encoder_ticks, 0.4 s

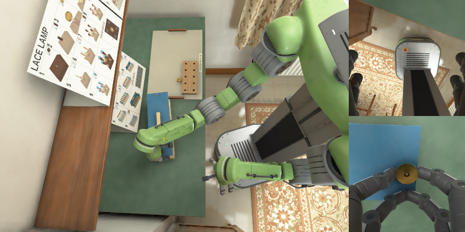R joints -14 30 30 55 117 151 49, 627 -62 153, 0 0 -100, 13 99 0, 22, tips 18 -18 146, 18 20 146, -18 5 145, -18 -5 145. L joints -16 -55 94 81 104 165 -150, 374 120 177, 1 0 -100, 0 -100 0, 126, tips 18 74 147, 18 -74 147, -18 -74 147, -18 74 147. Torso joints 751. Base. Camera 514 168 1213, -2 -34 -94, -96 27 -8
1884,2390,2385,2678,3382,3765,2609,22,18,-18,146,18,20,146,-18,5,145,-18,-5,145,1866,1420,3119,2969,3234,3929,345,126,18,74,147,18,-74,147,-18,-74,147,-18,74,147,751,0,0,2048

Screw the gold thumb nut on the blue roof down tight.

1885,2391,2376,2693,3365,3780,2691,7,18,-4,139,18,-2,136,-18,-14,134,-18,14,134,1866,1419,3118,2971,3234,3928,345,126,18,74,147,18,-74,147,-18,-74,147,-18,74,147,751,0,0,2048
